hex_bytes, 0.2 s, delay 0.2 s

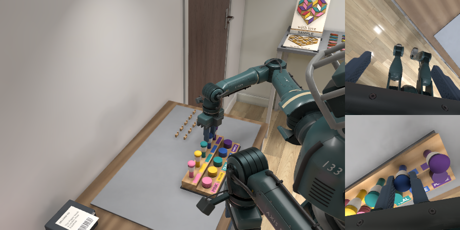R 131 808 1031, -1 100 0, 72 1 70, 27. L 129 626 441, 0 100 0, -12 0 99, 110. Base. Camera 913, -1 56 83, 100 3 0

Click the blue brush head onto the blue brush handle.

7FE7F8790800800800FEA800800800800800800000800800800
